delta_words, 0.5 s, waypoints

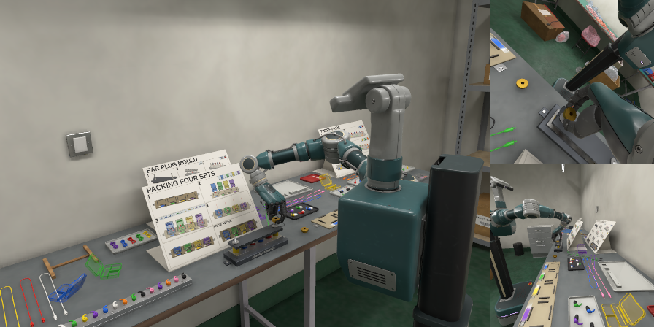R 88 569 1231, -1 100 1, 75 1 -66, 21, tips 15 28 124, 23 64 125, 6 64 125, -10 43 56, -22 42 51. Base. Camera 668, -1 27 96, 100 5 0

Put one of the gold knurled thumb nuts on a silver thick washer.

R left 1 down 3 away 3 tipaway 0 close 14t500516496i499493498m500490496r500500500l501499500 B500501500
